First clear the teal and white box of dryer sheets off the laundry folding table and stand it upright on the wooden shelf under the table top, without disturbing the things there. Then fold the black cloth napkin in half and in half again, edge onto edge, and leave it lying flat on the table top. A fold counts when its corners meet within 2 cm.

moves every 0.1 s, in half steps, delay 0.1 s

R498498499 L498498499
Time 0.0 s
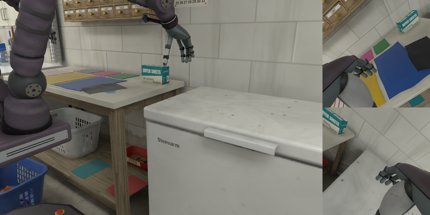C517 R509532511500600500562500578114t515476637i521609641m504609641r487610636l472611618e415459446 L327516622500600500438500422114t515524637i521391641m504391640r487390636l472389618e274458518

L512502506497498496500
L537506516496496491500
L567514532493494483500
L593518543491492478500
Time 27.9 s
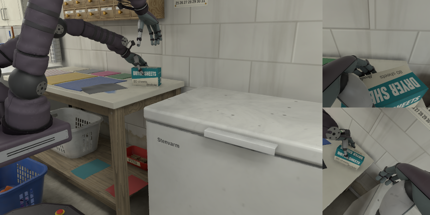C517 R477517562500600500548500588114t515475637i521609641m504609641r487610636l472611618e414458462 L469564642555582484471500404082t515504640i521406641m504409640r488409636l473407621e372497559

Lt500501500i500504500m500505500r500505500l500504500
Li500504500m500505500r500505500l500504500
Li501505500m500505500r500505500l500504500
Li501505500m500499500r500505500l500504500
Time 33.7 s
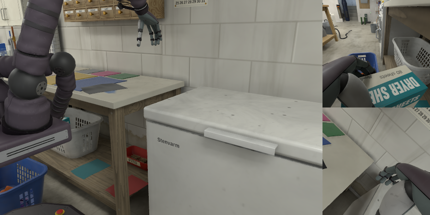C517 R477517562500600500548500588114t515475637i521609641m504609641r487610636l472611618e414458462 L337637599523582552592500460069t515502640i521418640m504418640r488419636l472420621e394532509

L533528514l500500499
hold
hold
L499498502500502500500l500502501
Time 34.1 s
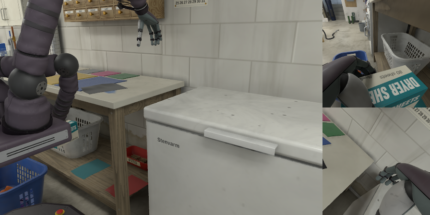C517 R477517562500600500548500588114t515475637i521609641m504609641r487610636l472611618e414458462 L343642601529582549586499450069t515502640i521418640m504418640r488419636l472419620e395535516

hold
hold
Lt500486500l500501500
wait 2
L499498502
hold
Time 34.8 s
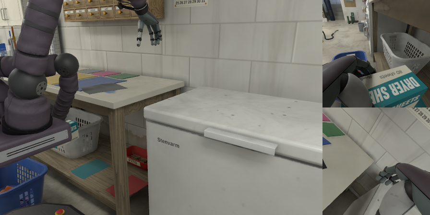C517 R477517562500600500548500588114t515475637i521609641m504609641r487610636l472611618e414458462 L343642601529582549586499449069t515502640i521418640m504418640r488419636l472420621e395535517

hold
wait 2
R498506499e498506504 L498504499e500512491
R498518499e498518504 L498516499e500524491
R496532498e498534504 L498532499e499538493
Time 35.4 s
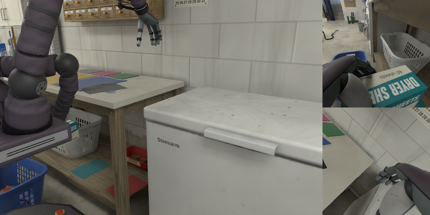C517 R477517562500600500548500588114t515475637i521609641m504609641r487610636l472611618e414459462 L343643601529582549586499449069t515502640i521418640m504418640r488419636l472420621e395535517

R496546498e499546502 L498548499e500550500
R496560500e502552501 L498560499e501560503
R497562501e502554501 L498562499e501562503
R498556499e502554501 L498556499e500558500
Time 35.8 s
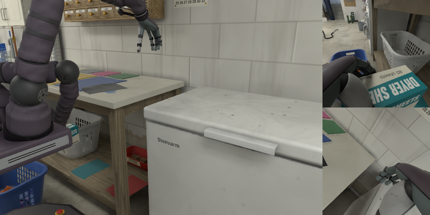C517 R477524562500600500548500588114t515475637i521609641m504609641r487610636l472611618e414465462 L343650601529582549586499449069t515502640i521418640m504418640r488419636l472420621e395543516

R498550499e501554503 L498552499e500554500
R498548499e499554502 L498550499e500552500
R498552499e499554502 L498552499e500554500
R498552499e501554503 L498552499e500554500
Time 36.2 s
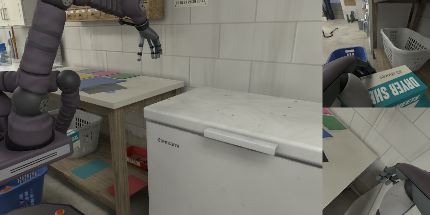C517 R477534562500600500548500588114t515475637i521609641m504609641r487610636l472611618e414474462 L343660601529582549586499449069t515502640i521418640m504418640r488419636l472420621e395553516

R496552500e502554501 L498550499e500552500
R496550500e502554501 L498550499e500552500
R496550498e500554500 L498550499e500552500
R498552499e499554502 L498552499e500552500
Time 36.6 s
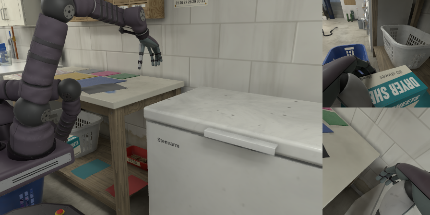C517 R477544562500600500548500588114t515475637i521609641m504609641r487610636l472611618e414484462 L343669601529582549586499449069t515502640i521418640m504418640r488419636l472420621e395562516

R498548499e499554502 L498548499e500550500
R497540501e501554503 L498540499e499542497
R498526499e499542502 L497526501t501486500m500503500r500503500l501500500e499530497
Le498518499
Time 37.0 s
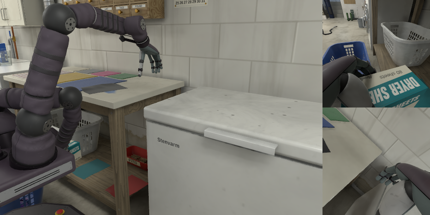C517 R477553562500600500548500588114t515475637i521609641m504609641r487610636l472611618e414495462 L343679601529582549586499449069t515502640i521418640m504418640r488419636l472420621e395572516

L500504500
hold
hold
hold
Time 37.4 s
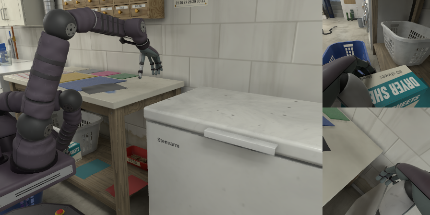C517 R477554562500600500548500588114t515475637i521609641m504609641r487610636l472611618e414496462 L343680601529582549586499449069t516502640i521418640m504418641r488419636l473419621e395573515

hold
L518510509500506500500
L541522521500516500500
L566538533502526501500
L581548543503532499500
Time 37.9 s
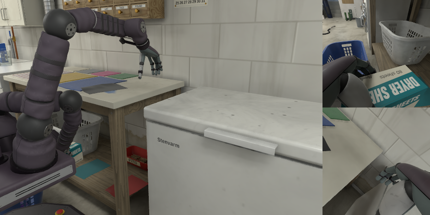C517 R477554562500600500548500588114t515475637i521609641m504609641r487610636l472611618e414496462 L346682603531582548584499446069t516502640i521418640m504418641r488419636l473419621e395574515

L592554549501534498500
L596554549501536498500
L598554550500538500500e496552525
L599556548500538500500e495544540
